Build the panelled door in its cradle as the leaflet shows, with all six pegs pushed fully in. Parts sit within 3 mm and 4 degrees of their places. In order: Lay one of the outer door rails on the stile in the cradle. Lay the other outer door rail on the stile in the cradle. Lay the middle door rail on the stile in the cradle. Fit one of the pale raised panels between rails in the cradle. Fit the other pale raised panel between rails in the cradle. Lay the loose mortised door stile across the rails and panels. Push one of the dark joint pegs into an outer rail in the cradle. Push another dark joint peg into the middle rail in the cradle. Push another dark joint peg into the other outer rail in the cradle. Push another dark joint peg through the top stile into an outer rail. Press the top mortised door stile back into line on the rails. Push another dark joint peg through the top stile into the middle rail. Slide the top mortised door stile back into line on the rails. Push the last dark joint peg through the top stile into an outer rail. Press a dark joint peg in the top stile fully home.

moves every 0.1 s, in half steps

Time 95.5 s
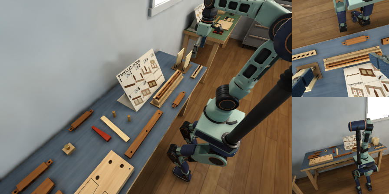C548 R583616455500600499445500417138e625548378

hold
hold
Re513502506
Re522504512
hold
hold
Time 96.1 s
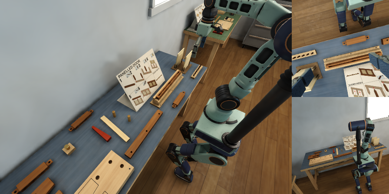C548 R583616455500600499445500417138e628549380

hold
hold
B500502500
B501506500
B501509500
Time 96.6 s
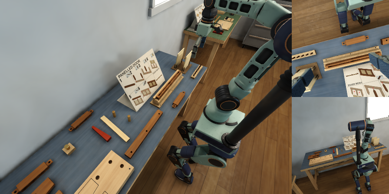C548 R582616455500600499445499417138e627549379

B502513500
B502516500
B503519500
B503522500
B503525500
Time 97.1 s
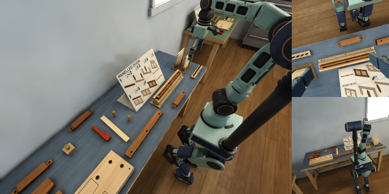C548 R575616447500600499445500417138e621549372

B504528500
B504530500
B504532500
B504533500
B505535500
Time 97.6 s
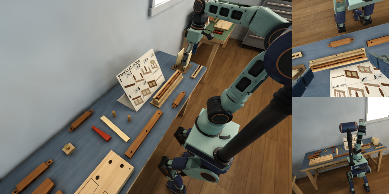C548 R564616433500600499445500417138e610549359

B505536500
B505537500
B505538500
B506539500
B506538500
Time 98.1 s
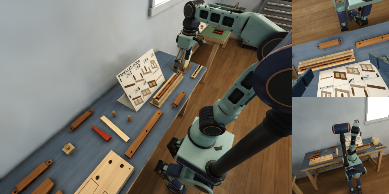C548 R550616417500600499445500417138e596549344

B505538500
B505538500
B505538500
B505536500
B504534500
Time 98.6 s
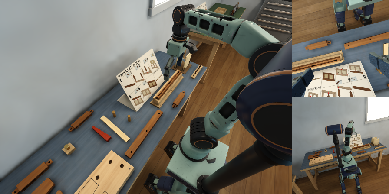C548 R536616402500600499445500417138e582549328

B504531500
B504530500
B504528500
B504525500
B503522500
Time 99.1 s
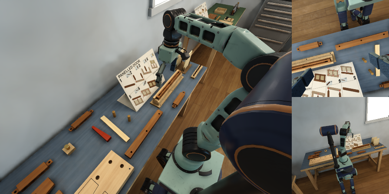C548 R526616390500600499445500417138e572549316

B502519500
B502516500
B502514500
B502510500
B501506500
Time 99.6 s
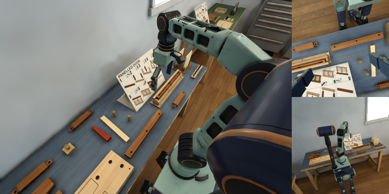C548 R521616384500600500445500417138e566549309

hold
hold
hold
hold
hold
R485504492499506499491
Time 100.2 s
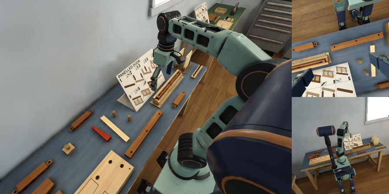C548 R521616384500600499445500417138e566549309

R468508482500512497483
R445516469500518494500
R429522459497524494484
R413528453497528494500
R409530452497528494492e455496513
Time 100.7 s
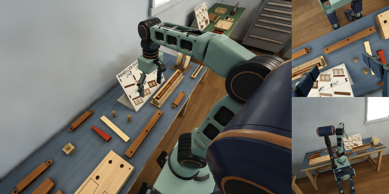C548 R505621375505600498430502429114e558548309

R408534449496526496500e453496516
R407534451497526497492
R411534452497526497500
R411536452496524499493
R409538452497524500500
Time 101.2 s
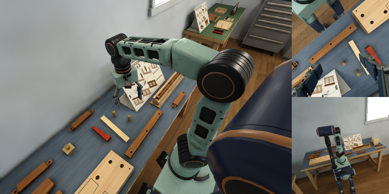C548 R482630363509599494416504446099e542547312

R409536452497524500493
R410536453494524500500
R409538452496524502493
R410540453496522502500
R411538452494522503494
